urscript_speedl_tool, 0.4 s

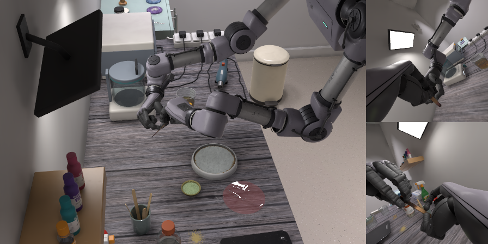R -81 942 1083, 45 51 -73, -76 -22 -62, 0, tips 16 34 108, 22 55 110, 5 45 64, -12 42 57, -28 40 52. L -40 887 1073, -43 83 36, 43 53 -73, 0, tips 14 -41 123, 20 -46 124, 5 -53 125, -11 -47 122, -28 -49 109. Base. Camera 1154, 0 64 77, 100 1 0

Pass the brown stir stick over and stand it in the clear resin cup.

speedl(in_tool([0.000, 0.000, 0.000, 0.00, 0.00, 0.00]), a=5) # right
rq_move(229) # right
set_thumb([0.000, -0.018, 0.000]) # right
set_index([0.003, 0.024, 0.000]) # right
set_middle([0.000, -0.001, 0.014]) # right
set_ring([0.000, -0.003, 0.013]) # right
set_little([-0.001, -0.004, 0.012]) # right
speedl(in_tool([0.000, 0.000, 0.000, 0.00, 0.00, 0.00]), a=5) # left
rq_move(255) # left
set_thumb([-0.002, 0.006, 0.003]) # left
set_index([0.002, -0.002, -0.001]) # left
set_middle([0.000, 0.002, -0.001]) # left
set_ring([0.000, 0.000, 0.000]) # left
set_little([0.000, 0.000, 0.000]) # left
set_base([0.000, 0.000, 0.000])
